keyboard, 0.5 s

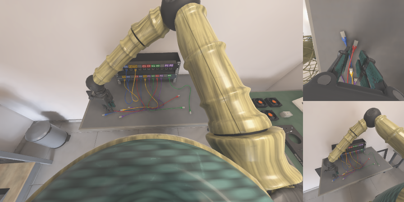R -286 625 403, 3 100 0, 16 0 99, 27. Base. Head -3 54. Camera 675, 0 81 59, 100 0 0

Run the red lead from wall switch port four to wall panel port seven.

> f11 s2 q1 x5
